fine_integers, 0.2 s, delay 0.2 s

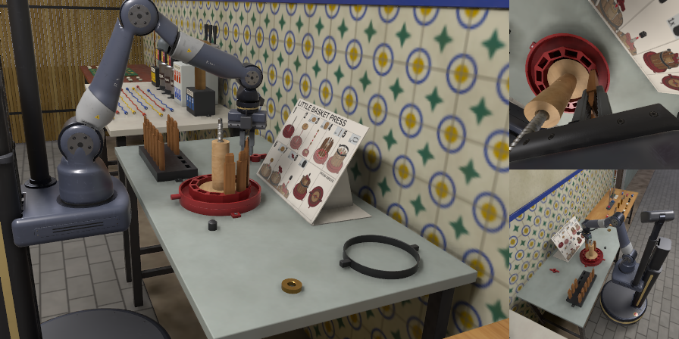R 521 -69 166, 0 0 -100, 87 -50 0, 13. Base. Camera -16 -1335 587, 38 86 -33, 92 -40 3
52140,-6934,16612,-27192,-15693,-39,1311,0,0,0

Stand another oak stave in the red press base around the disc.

52097,-6926,13650,-27195,-15692,-35,720,-2,15,-1
